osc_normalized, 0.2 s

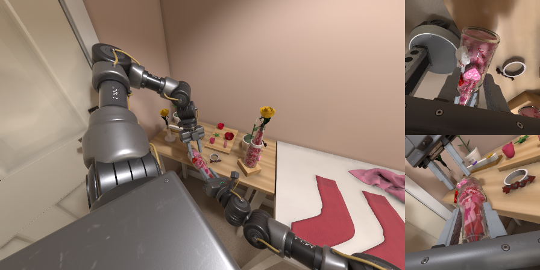R 335 362 51, 13 98 -16, 89 -19 -43, 36. L 346 464 85, -3 -33 -94, 99 -12 1, 38. Base. Head 54 39. Camera 101 70 568, 46 63 -63, 81 -59 0

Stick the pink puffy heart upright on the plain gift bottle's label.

[0.000, 0.000, 0.000, 0.000, 0.000, 0.000, 0.51, 0.001, -0.008, 0.031, 0.000, 0.000, 0.000, 0.31, 0.000, 0.000, 0.000, 0.000, 0.000]
